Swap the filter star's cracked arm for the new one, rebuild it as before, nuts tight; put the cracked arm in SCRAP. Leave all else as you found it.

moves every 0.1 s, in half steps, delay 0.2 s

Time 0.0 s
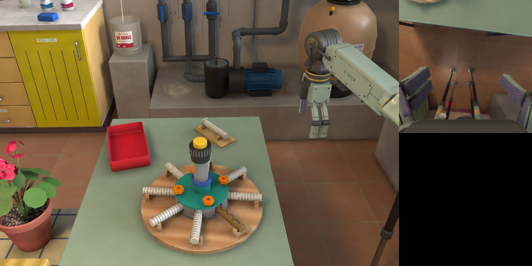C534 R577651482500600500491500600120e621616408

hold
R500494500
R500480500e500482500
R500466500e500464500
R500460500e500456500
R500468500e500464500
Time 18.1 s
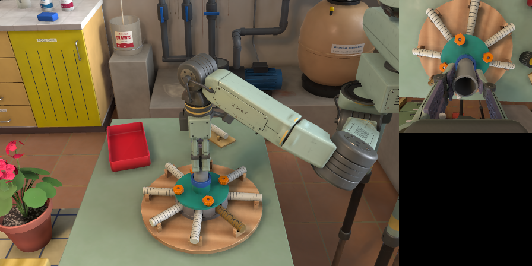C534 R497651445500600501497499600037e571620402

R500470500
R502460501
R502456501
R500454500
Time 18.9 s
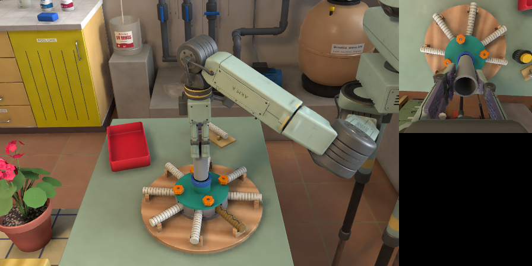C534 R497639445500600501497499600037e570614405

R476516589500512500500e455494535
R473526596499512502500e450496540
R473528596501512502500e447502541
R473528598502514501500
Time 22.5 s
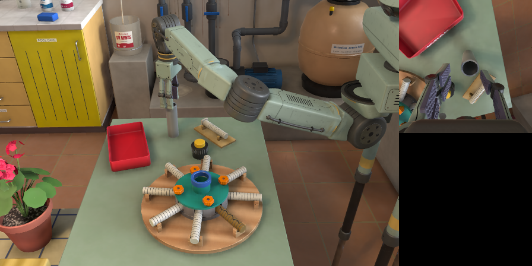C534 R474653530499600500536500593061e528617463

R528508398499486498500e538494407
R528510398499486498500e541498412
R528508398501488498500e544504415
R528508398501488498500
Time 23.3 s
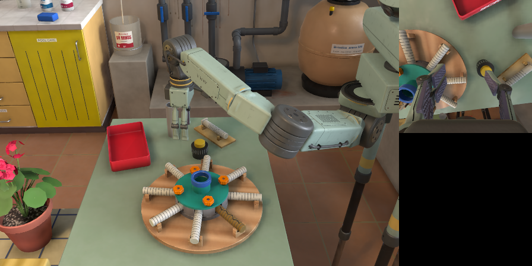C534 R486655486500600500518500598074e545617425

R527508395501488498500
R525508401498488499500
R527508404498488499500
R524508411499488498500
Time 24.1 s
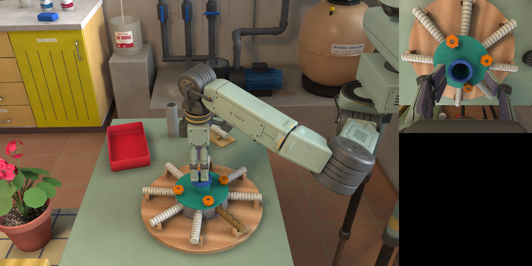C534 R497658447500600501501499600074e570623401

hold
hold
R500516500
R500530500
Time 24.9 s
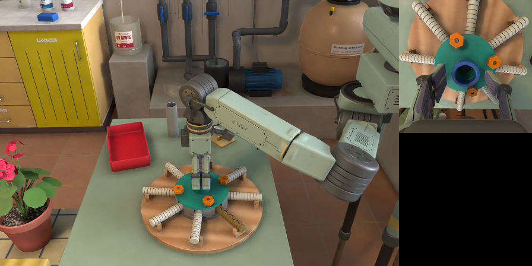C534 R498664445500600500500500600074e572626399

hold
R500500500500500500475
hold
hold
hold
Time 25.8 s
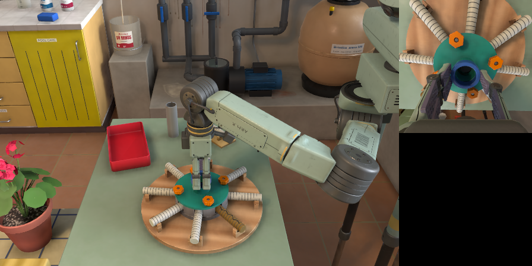C534 R498665445500600500500500600053e572627399

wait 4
R501486504
R507472512500504500500
R525478538500512500500
R543494564500522500500e499490504
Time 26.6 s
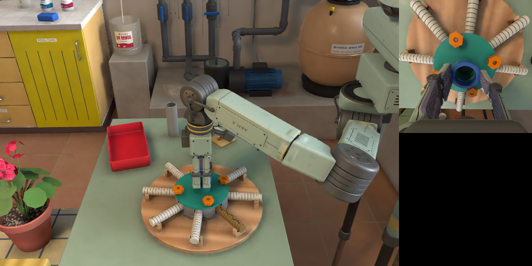C534 R498663446500600500501500600053e572626399

R555506579500528500500e499490504
R559514587501528498500e488502505
R559518589501530498500e479506509
R559520589501530498500e474506512
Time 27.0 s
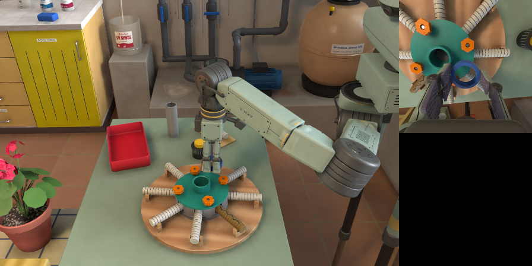C534 R508662460499600499517501598053e572624400

R559522587501530498500e471502515
R559526587502530499500
R555534586502530499500
R551542578502528499500
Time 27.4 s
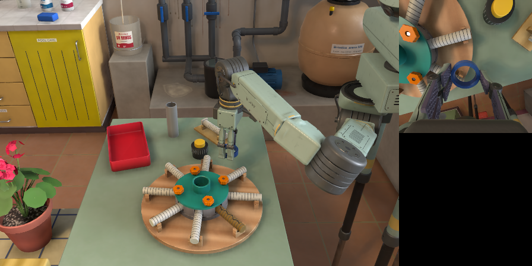C534 R521667479500600499539501592053e567624403

R534556551501522498500
R514568523500514500500
R503562505
R500546500
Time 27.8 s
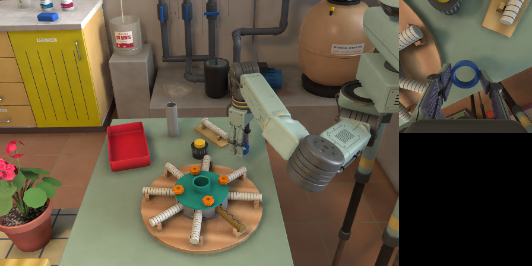C534 R530678493500600499556501583053e558627408

R500532500
R500522500
R500512500
hold
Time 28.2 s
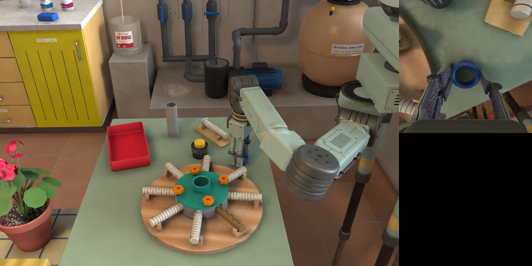C534 R530687493500600500557501582053e557632407

hold
R500500500
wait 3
R500500500500500500515
hold
hold
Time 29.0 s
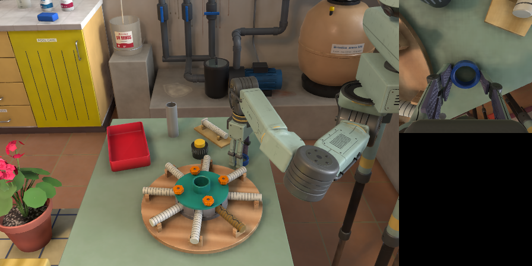C534 R530688493500600500557501583053e557633407

hold
hold
hold
R500494500
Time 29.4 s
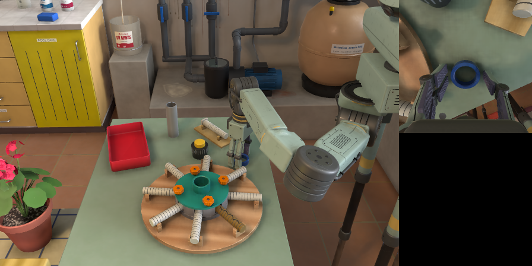C534 R530688493500600500557501582068e557633407

R500476500
R501456498500500500470
R499440498
R494434486
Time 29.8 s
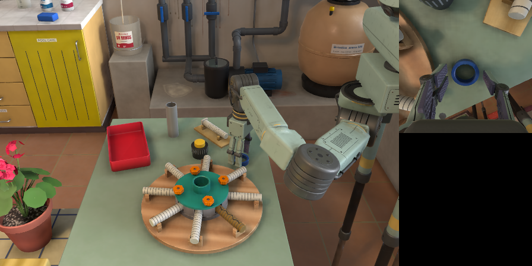C534 R530684493500600500557501582068e557632407

R483438456501498498500
R472448428501496498500
R465460409500494500500e561490465
R464472405500494500500e571474468
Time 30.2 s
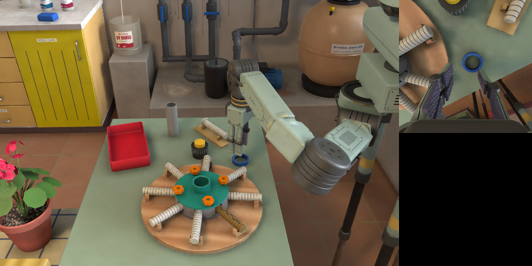C534 R527670487500600500556500583043e560627406

R463478401498494499500e564482472
R463484403e546502477
R461490406499496502500e536512481
R467494418499496502500
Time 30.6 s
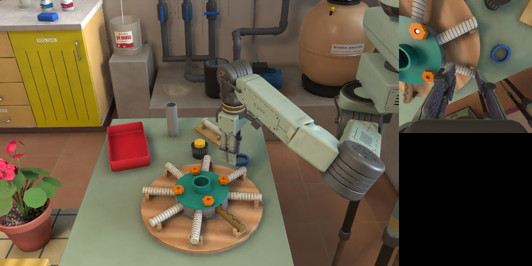C534 R520664466500600500552500585038e574625399

R479498442498496499500
R487500465
R494500486
hold
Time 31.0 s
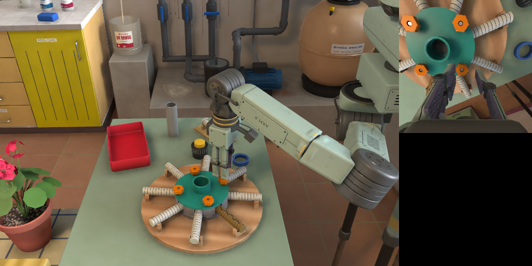C534 R513663450501600500550499587038e580627396

hold
R499514502499506502500
R500530500500512500500
R500538500500508500500
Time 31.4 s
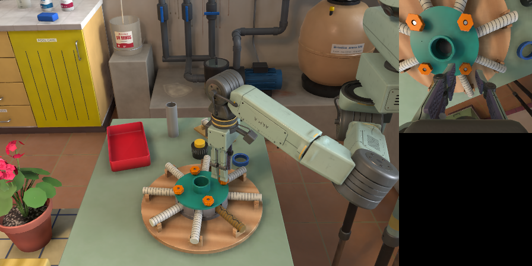C534 R513663449500600500550500586038e581627395

R500536500
R500522500
hold
hold
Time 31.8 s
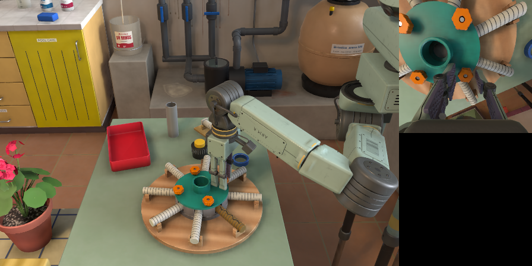C534 R513671449500600500554500584038e581632394

R500500500500500500482
hold
hold
hold
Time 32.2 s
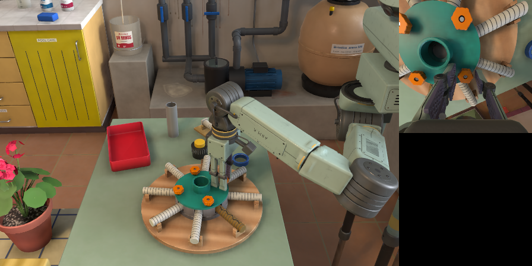C534 R513671449500600500554500584034e581632394

hold
hold
R500500500500500500492
hold
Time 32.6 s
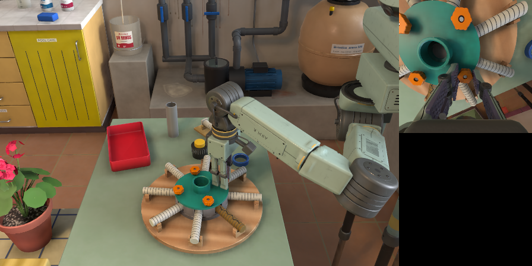C534 R513671450500600500555500584026e581632394

hold
R500500500500496500500
R498500499500492500504
R498500499500492500500
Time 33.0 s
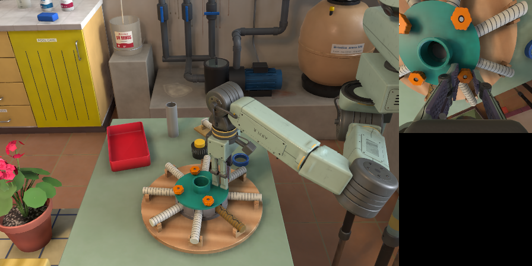C534 R513671450500600500554500584026e581632394

hold
hold
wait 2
R500500500500450500500
R500500500500400500500
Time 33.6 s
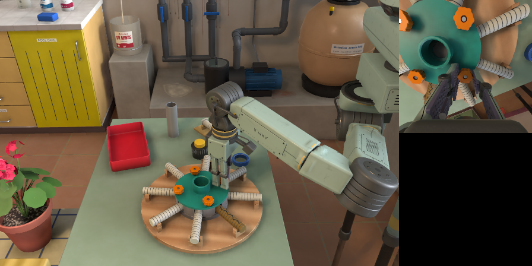C534 R513671450500600500551500586026e581632394

R500500500500380500500e517456505
R501500498500382500500
R501500498500380500500
R500500500500382500500
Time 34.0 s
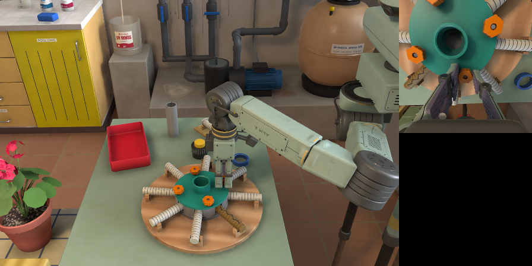C534 R513671450500600500495500600026e583626395

R500500500500382500500
R500500500500380500500e507482504
R500500500500382500500e500500500
R500500500500380500500e500502500
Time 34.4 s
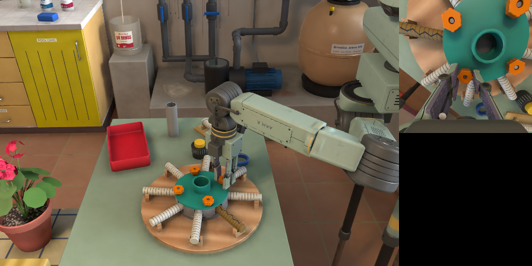C534 R513671450500600500418500558026e586617397

R500500500500382500500e502498501
R500500500500380500500e502498501
R500500500500382500500e499506498
R500500500500382500500e500498500
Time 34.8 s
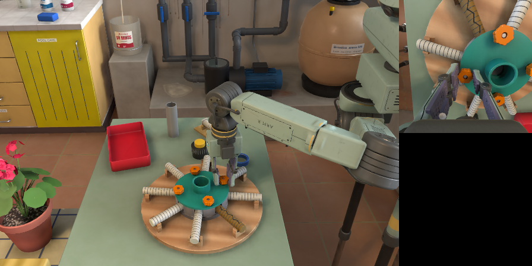C534 R513671449500600500404500472026e586617397

R500500500500384500500e500500500
R500500500500382500500e499498502
R500500500500382500500e498504499
R500500500500382500500e499494502
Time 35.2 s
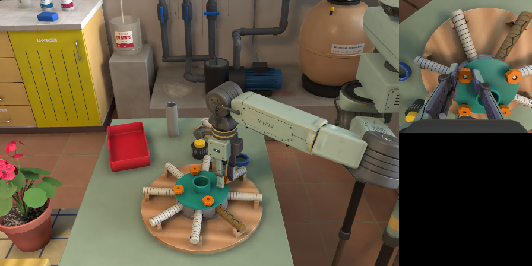C534 R513671449500600500462500408026e586617397

R500500500500380500500e498500501
R500500500500380500500e498504499
R500500500500380500500e498504499
R500500500500382500500e499496502
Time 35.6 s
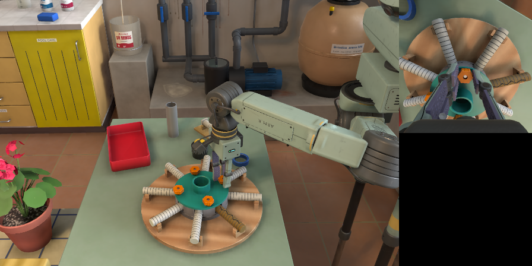C534 R513671449500600500549500413026e586616397

R498500499500382500500e499498502
R498500499500380500500e503486505
R498500499500382500500e499494502
R498500499500388500510e501492502
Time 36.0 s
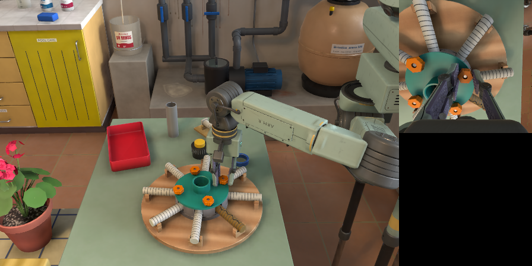C534 R513671449500600500599500484026e587616397

R498500499500430500508
R498500499500474500500
hold
R502500501500508500500
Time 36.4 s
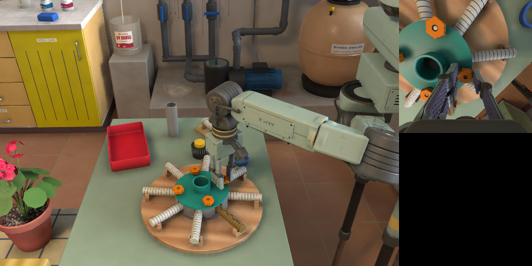C534 R513671449500600500584500555030e587614398

R502500501500550500500
R500500500500596500500
R500500500500616500500
R500500500500620500500e482550489
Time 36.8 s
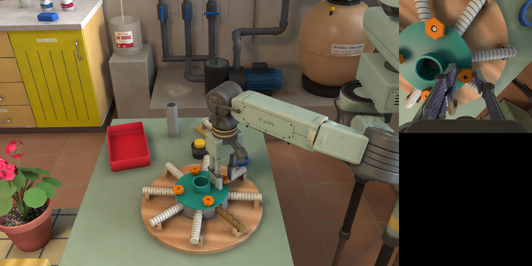C534 R513671449500600500590500543034e587615397

R500500500500618500500
R500502500500620500500e492516498
R500500500498620499500
R500500500498622499500e496502501
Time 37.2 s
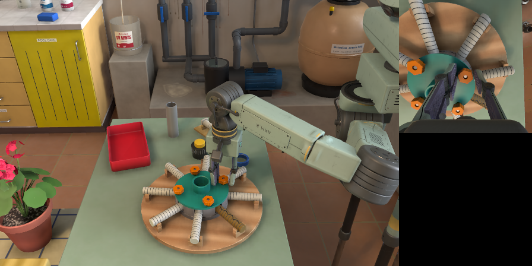C534 R513671449500600500591500458034e584625395

R498500499500620500500e500500500
R500500500500616500500e504492501
R500500500500618500500e502496501
R500500500500620500500e502496501
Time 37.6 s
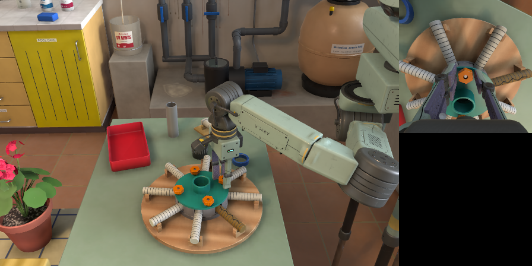C534 R513671449500600500523500403034e583626395

R500500500500618500500e500500500
R500500500500618500500e498506499
R500500500500620500500e500502500
R500500500500618500500e500500500
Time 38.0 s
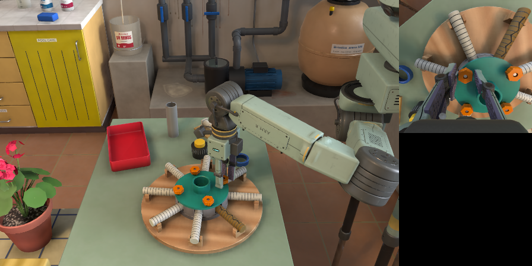C534 R513671449500600500438500421034e583625395

R500500500500618500500e502496501
R500500500500618500500
R500500500500620500500e500498500
R500500500500618500500e502494501
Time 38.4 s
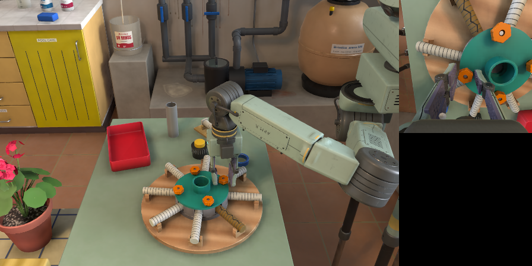C534 R513671449500600500400500499034e583626395

R502500501498618499500e501490502
R500500500500618500500e498506499
R500500500500618500500e502496501
R500500500500618500500e500500500
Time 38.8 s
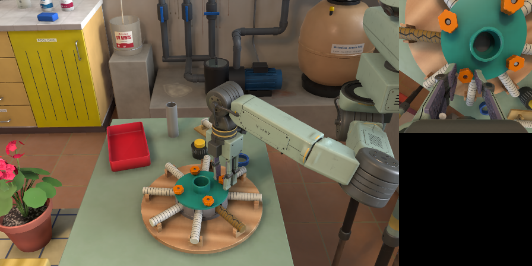C534 R513671450500600500438500579034e583625395

R500500500498620499500
R500500500500612500489
R500502500501570498500
R500500500500524500500
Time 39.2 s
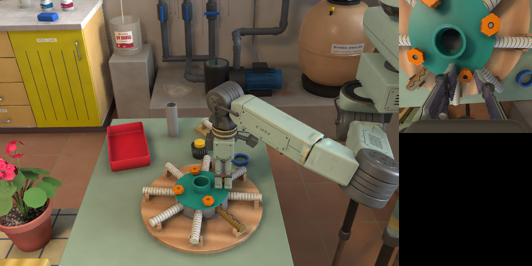C534 R513671449500600500522500598034e583628395

hold
hold
hold
R500500500500500500496
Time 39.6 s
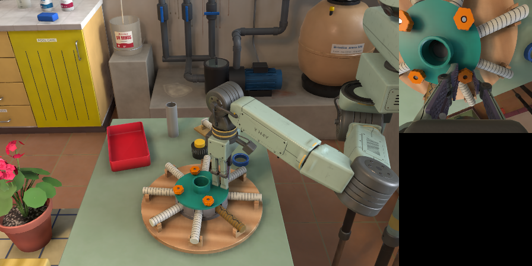C534 R513671450500600500551500586027e581631394

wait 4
R500500500500450500500
R500500500500400500500
R501500498500382500500e517454507
R501500498500382500500
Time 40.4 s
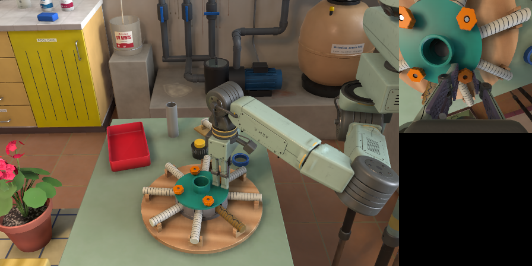C534 R513671450500600500538500592026e582630394

R500500500500380500500
R500500500500382500500
R500500500500382500500e507478506
R500500500500382500500e503486505
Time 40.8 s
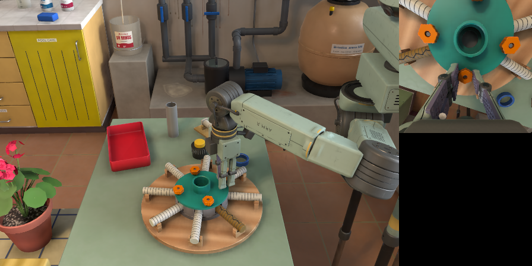C534 R513671450500600500451500587026e585620396

R500500500500380500500e502496501
R500500500500382500500e502496501
R500500500500380500500e499506498
R500500500500382500500e502496501
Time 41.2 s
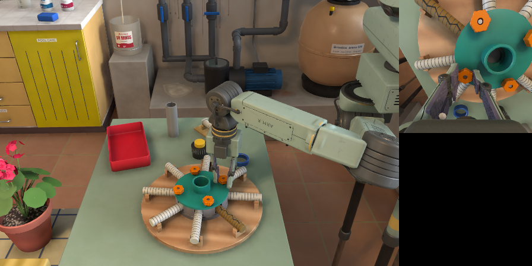C534 R513671449500600500401500517026e586616397

R500500500500382500500e500500500
R500500500500380500500e501502498
R500500500500382500500e501504498
R500500500500380500500e502496501
